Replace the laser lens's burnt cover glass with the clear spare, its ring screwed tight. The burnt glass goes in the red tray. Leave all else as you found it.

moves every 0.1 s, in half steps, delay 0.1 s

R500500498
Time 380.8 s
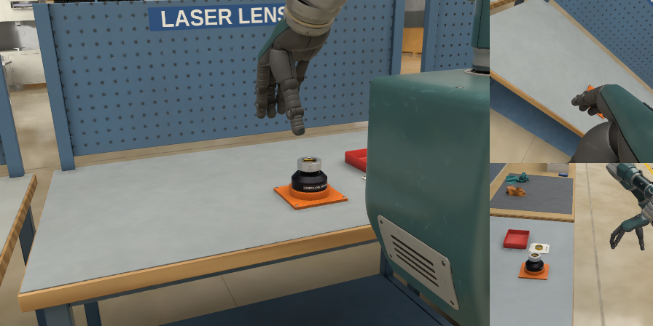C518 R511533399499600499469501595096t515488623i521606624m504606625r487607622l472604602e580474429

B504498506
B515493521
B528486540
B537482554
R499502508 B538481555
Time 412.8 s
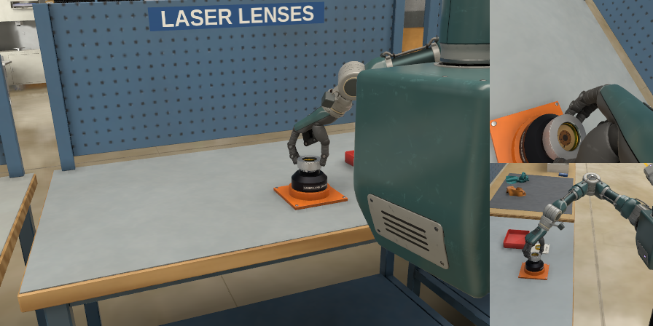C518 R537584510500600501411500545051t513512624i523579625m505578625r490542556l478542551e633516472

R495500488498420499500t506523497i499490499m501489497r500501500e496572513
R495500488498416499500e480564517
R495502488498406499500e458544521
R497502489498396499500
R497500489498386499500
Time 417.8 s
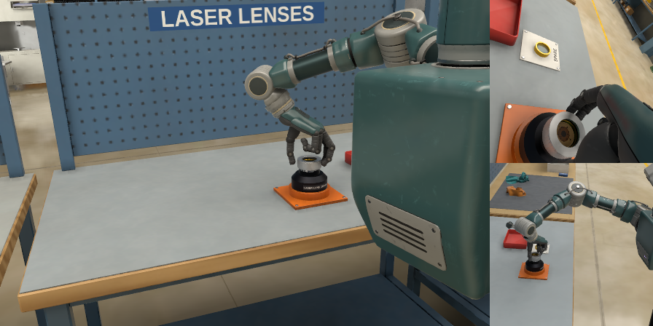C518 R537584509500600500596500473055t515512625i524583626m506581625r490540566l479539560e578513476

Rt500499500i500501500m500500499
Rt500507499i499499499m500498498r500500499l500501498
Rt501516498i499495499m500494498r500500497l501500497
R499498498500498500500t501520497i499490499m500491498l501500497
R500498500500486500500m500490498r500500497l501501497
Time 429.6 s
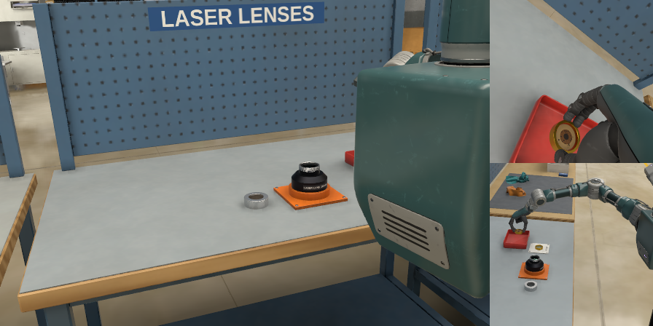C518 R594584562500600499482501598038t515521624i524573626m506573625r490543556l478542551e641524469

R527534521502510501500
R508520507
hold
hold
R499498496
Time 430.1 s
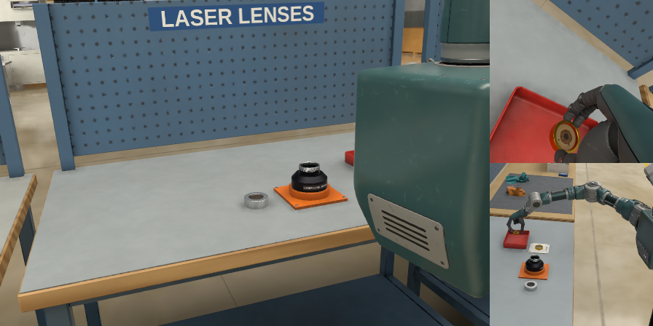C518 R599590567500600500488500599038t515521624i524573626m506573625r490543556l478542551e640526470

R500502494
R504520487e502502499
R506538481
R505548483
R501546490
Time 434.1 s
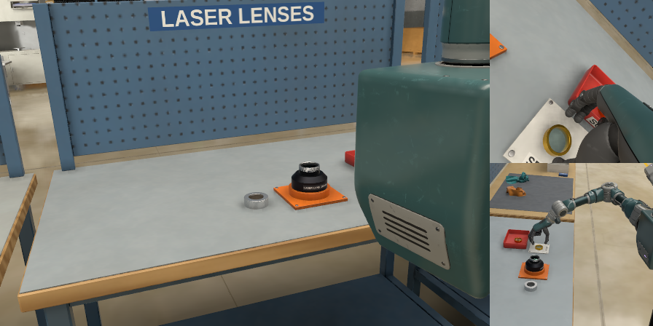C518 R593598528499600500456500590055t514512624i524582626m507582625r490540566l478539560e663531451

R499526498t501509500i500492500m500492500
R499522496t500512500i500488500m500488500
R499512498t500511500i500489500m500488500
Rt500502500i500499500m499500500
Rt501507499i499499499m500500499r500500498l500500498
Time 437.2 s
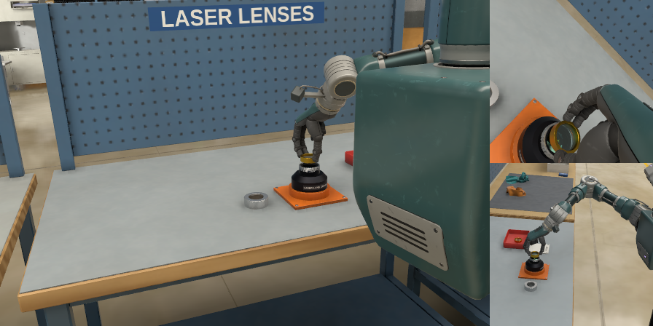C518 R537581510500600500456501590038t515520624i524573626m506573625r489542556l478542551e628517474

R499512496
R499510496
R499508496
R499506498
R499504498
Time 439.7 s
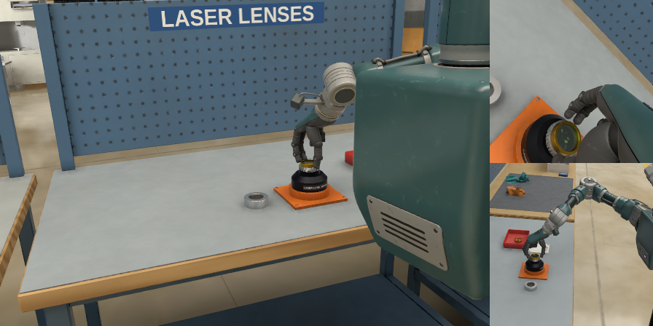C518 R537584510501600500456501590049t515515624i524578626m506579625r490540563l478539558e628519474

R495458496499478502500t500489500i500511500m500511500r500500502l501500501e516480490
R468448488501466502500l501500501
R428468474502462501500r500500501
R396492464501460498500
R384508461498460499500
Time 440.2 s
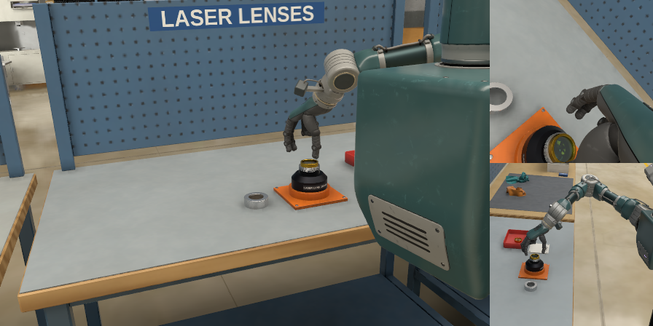C518 R528577507500600500437500577070t515505624i524589626m506589625r490540566l479539560e621515476

R390522463499460502500e415508520
R404546465499460502500e424520517
R429560472502460501500e440532513
R461564484500460500500e470542510
R487548494499470502500e490530505
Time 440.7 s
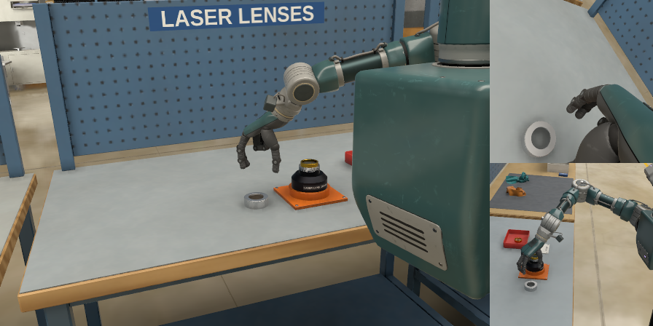C518 R504586500500600500414500550070t515504624i524589626m506590625r490540566l479539560e604520480

R499524498499484502500e501518502
hold
hold
hold
R499520496
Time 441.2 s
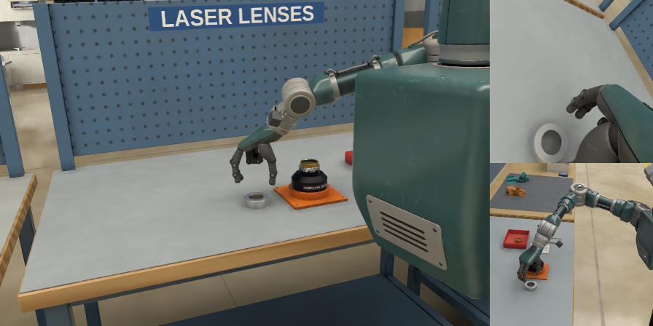C518 R503591500500600500409500541070t515504624i524589626m506590625r490540566l479539560e605522480

R499540496t500503500i500499500m500497500
R499550496t500508500i500493500m500492500
R499544498t500512500i500490500m500488500
R499536498t500511500i500490500m500488500
R501528498t500510500i500490500m500495500
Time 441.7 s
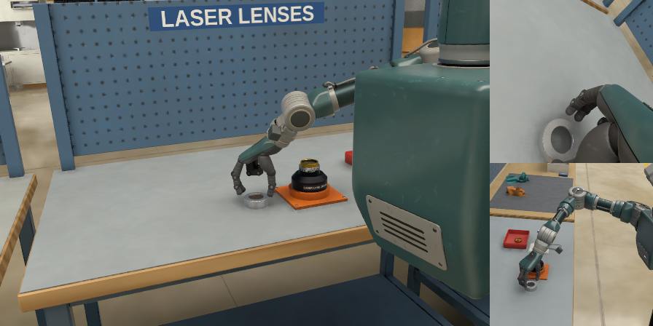C518 R503601500500600500409500541054t515512624i524581626m506580626r490540566l479539560e603528481

R501520496t500502500i499499500m500498500
Rt501512499i499496499m500494498r500500498l500500498
Rt502520497i498491498m500490497r500500497
Rt502523496i499490498m500489497l501500497
Rt502523496i499489499m500488498r500500497
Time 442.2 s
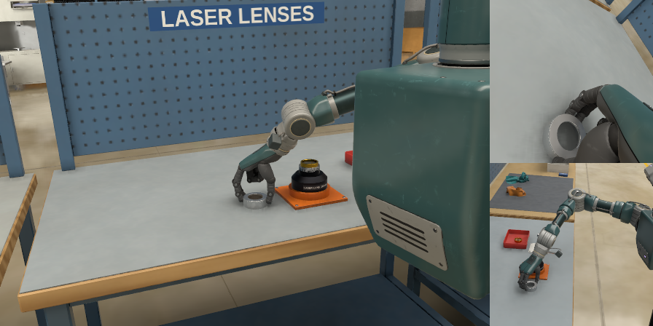C518 R503603500500600500409500541052t515513624i524580625m506579625r490540563l479539557e603529481

Rr500500497l501501497
R501498496500498500500
R501478498501488498500r500500497l500500498e502482499
R499452498501476498500l500500498
R499420498500468500500r500501497l500500498
R505404497500466500500
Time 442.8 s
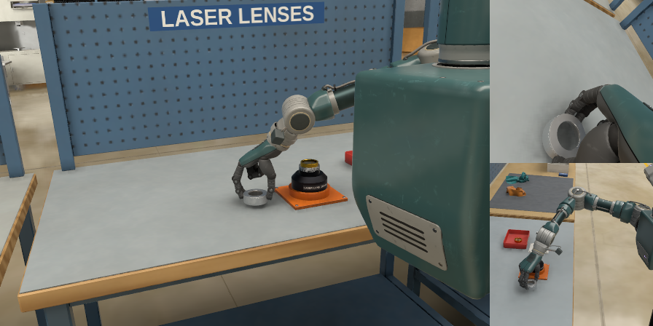C518 R503597500500600500405500531052t515513624i524580625m506579626r490540559l479540554e604525481

R520398504500466500500l500501498
R537406509500466500500
R564432517498466499500r500501499e548498494
R582456525498466499500e559508491
R594476528500466500500e562518489
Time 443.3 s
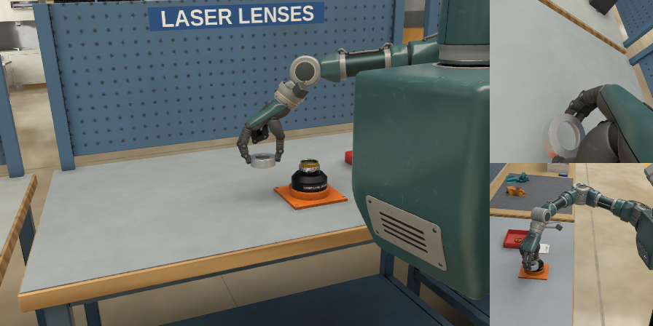C518 R513576502500600500400500502052t515513624i524580625m506579626r490541557l478541551e615523479

R596488527500466500500r499501499l500501499e558524488
R591500525500466500500e547524489
R577508521500466500500e530518492
R550522513501466498500
R524528505501468498500
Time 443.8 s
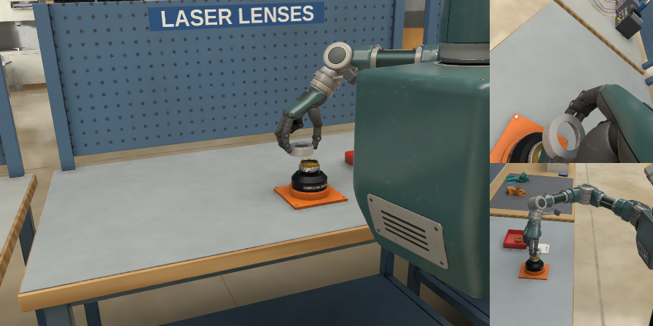C518 R535575509499600500404499473052t515513624i524580625m506579626r490542556l478542551e626528476

R506520500501478498500
hold
hold
R499498496
R499500498
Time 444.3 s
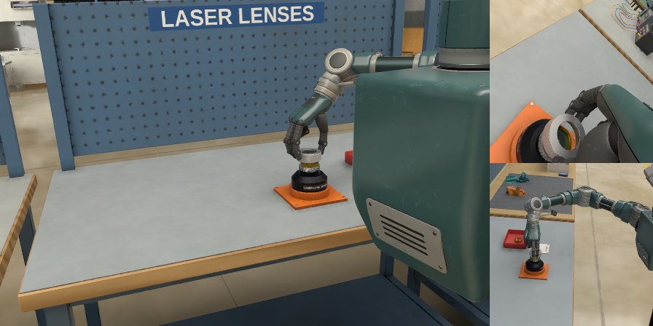C518 R537578510500600500408500460052t515513624i524580625m506579626r490542556l478542551e624529477

R500504500
R499508502
R499512502
R500514500
R501514498
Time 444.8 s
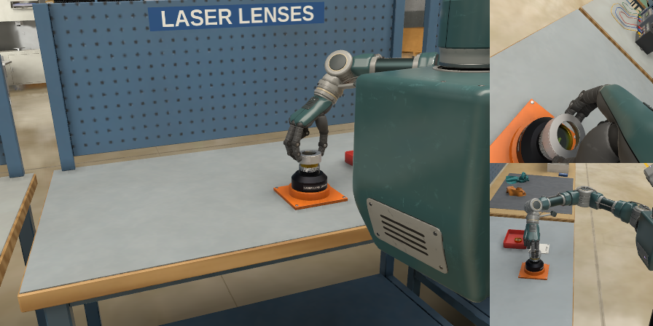C518 R537581510500600500408500461052t515513624i524580625m506579626r490542556l478542551e624531477

R499512498
R499510498500500500500
R499508498
hold
R499500496
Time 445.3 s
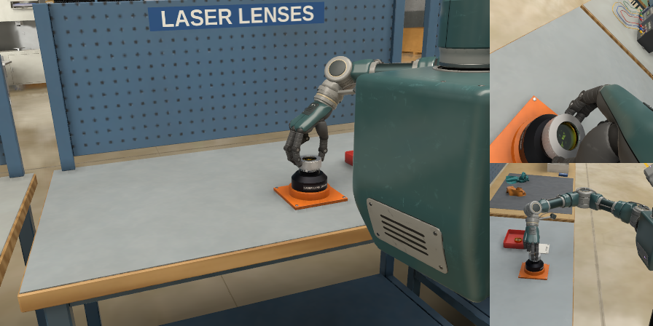C518 R537583511500600500408500461052t515513624i524580625m506579625r490542556l478542551e624532477

hold
hold
R499500496501540498500
R499500498501580498500e552474480
R499500496502596501500
R499500496502588501500e539462481
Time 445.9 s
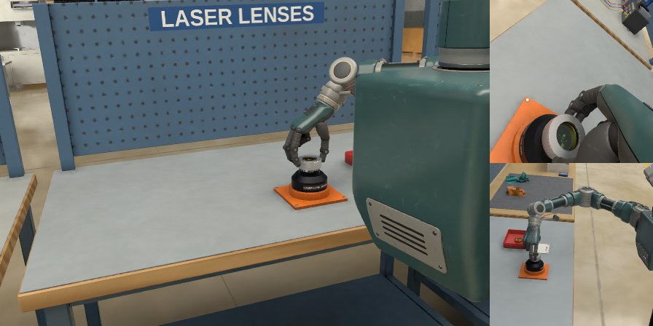C518 R537583511500600500400500494051t515513624i524579625m506579625r490542556l478542551e632528474

R499500498502582501500
R499500498501580498500t504523496r500501500
R499500496501578498500
R499500498501578498500e491494503
R497498497502582501500
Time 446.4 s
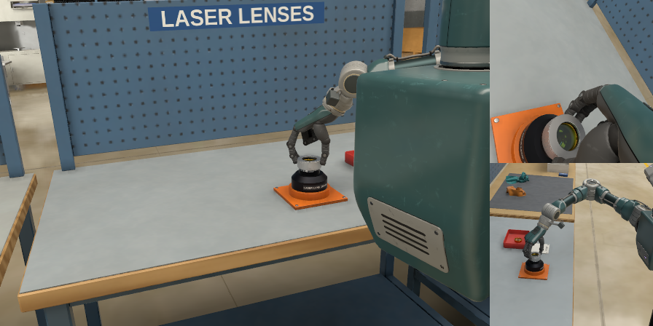C518 R537584510500600500420500560051t515513624i524579625m506579625r490543556l478542551e634522472

R497498497502592501500
R497498497502600499500e439486521
R497498497501608498500
R496498499501616498500e398486526
R496498499502620499500
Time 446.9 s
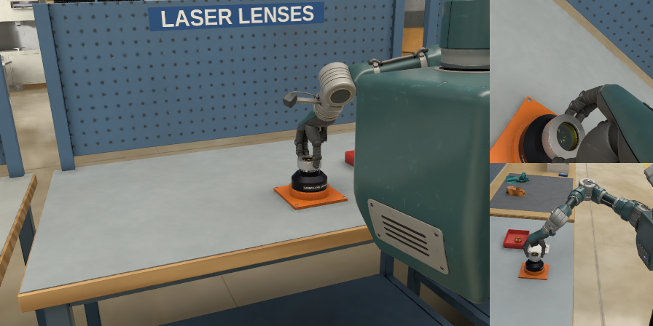C518 R538584510500600499491501600052t515513624i524579625m506579625r490543556l478542551e618520477

R496498499502620499500e388498516
R496498499502620501500
R496498499501620498500e394482499
R496498499501620498500e391458488
R496498499501620498500e397456481
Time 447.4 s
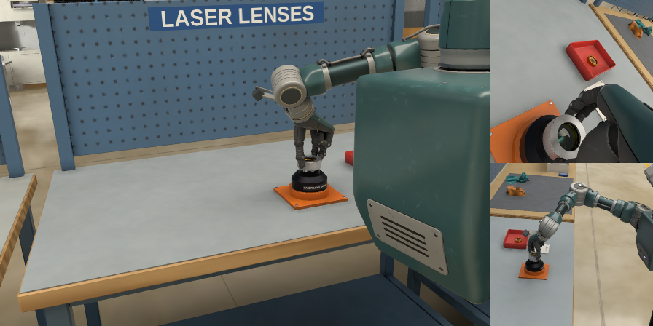C518 R537584510500600500581500558052t513513624i524579625m506579626r490543556l478542551e592516479

R498496499502620501500t507523497m500488497e421484484
R498496499502610501500t504515498i499493499m500492498e440506490
R498496499500584500500t501503500i500498500m500498500
R498498499500548500500t499499500i500501500m500501500
R499498498500506500500t500498500e492498498
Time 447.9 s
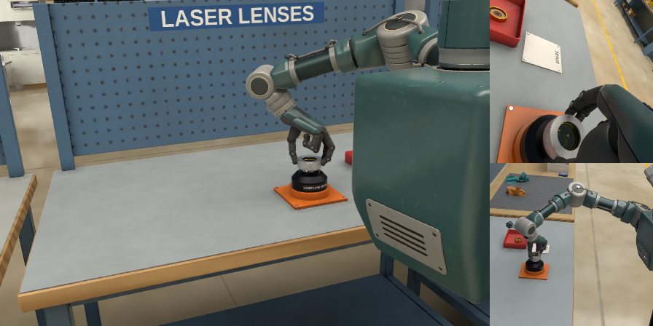C518 R537584510500600500597500474053t512513624i524581626m506581626r490543556l478542551e579516477

R499498496500466500500t501498500i500501500m500501500
R499498496500426500500t501498500i500502500m500502500
R499498498500396500500t501494500i500506500m500507500r500499502l500499501
R499498498498384499500t501495500m500507499r500500504l501498505e551460497
R501498496498382499500t502497500m500504499r500499504l500499504
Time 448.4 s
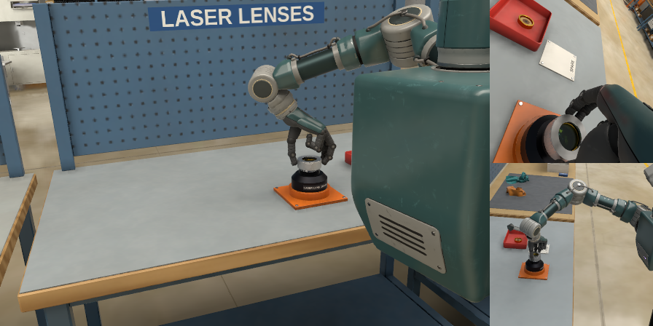C518 R537584510500600500597500526063t513508624i524585626m506586626r490543557l478541551e586508476

R501498496498382499500i500501500r500497504l501498504
R499500496500382500500m500499500r500498504l501499504e590484498
R499500498500382500500r500499504l501499504e604508500
R499498498500382500500r500500504
R501500498498382499500r500500502
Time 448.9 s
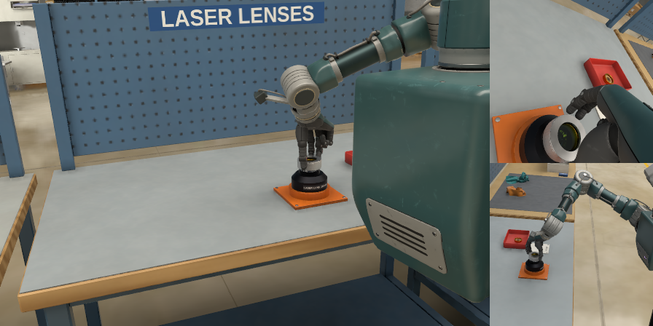C518 R537584510500600500526500596067t515506624i524588626m506588625r490540564l479539558e610506476

R499498498498384499500r500500502l500500501e605522484
R499500498498394499500r500500501
R499500498499404502500
R501500498498414501500e550518486
R502500501498422501500
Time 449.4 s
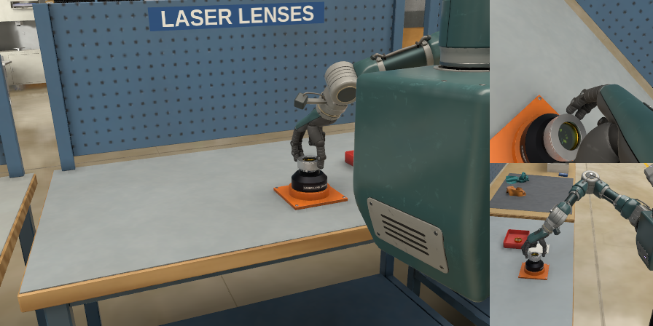C518 R537584510501600500438500578067t515506624i524588626m506588625r490540566l479539559e630512472

R500498500498426501500
R498500499499426502500e517552505
R498498499499426502500e512572510
R501500498500424500500
R499500496500418500500
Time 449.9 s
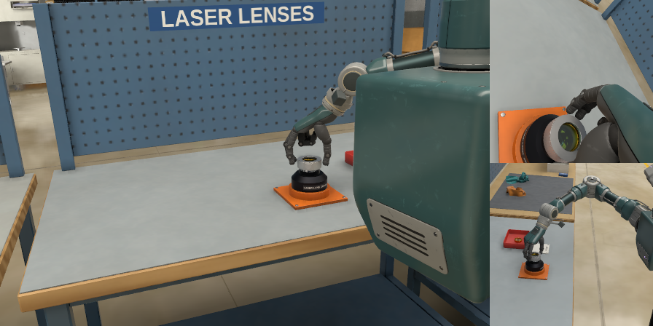C518 R537584510500600499403500525067t515506624i524588626m506588625r490540566l479539559e633523473

R497498495500408500500
R497500495498400499500
R499500498498392501500
R499500498498384501500e396520525
R499498498500380500500
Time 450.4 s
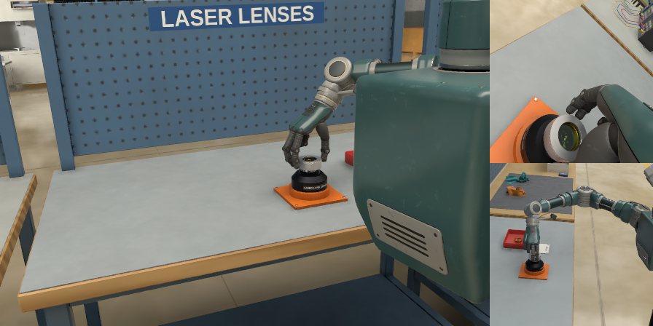C518 R537584510500600499417500444067t515506624i524588626m506588625r490540566l479539560e616531479

R499496498500380500500e370502515
R499498496501380498500
R501498496501380498500
R501500496501386498500e398484490
R501498498501394498500e412454486
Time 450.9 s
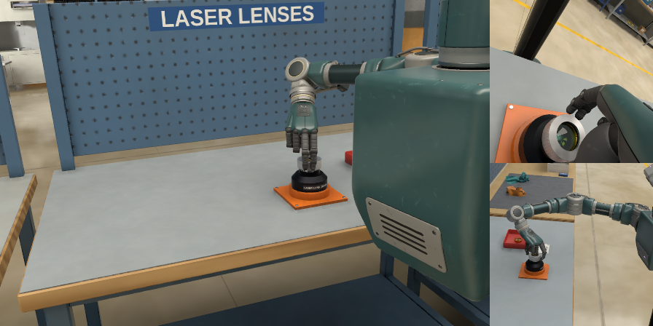C518 R537584510499600499507499400067t515506624i524588626m506588625r490540566l479539560e588531480

R502496501503412497500t500506500i500496500m500494500e436448485
R502494501503436497500t500512500i500490500m500489500e458462487
R502498499501462498500t500512500i500489500m500488500
R501498498500482500500t500505500i500493500m500497500
Rt500507499i499499499m500498499r500500499l500500499
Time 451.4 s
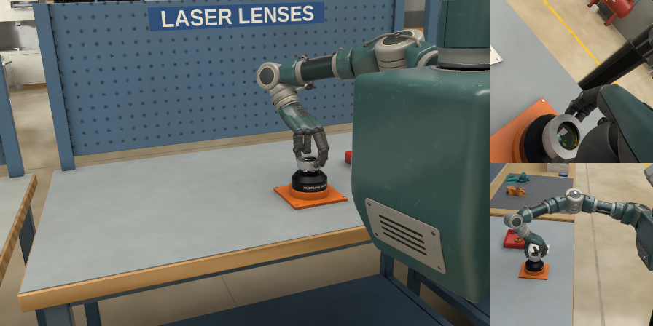C518 R537584510500600499561499421053t515512624i524581626m506580626r490540566l479539560e579523478

Rt501516498i499496499m500495498r500500497l501500497
Rt501522497i499492499m500491498
Ri499491499r500500497l501501497
Rt502522497i499488499m500488498r500500497l501501497
Rt502522496
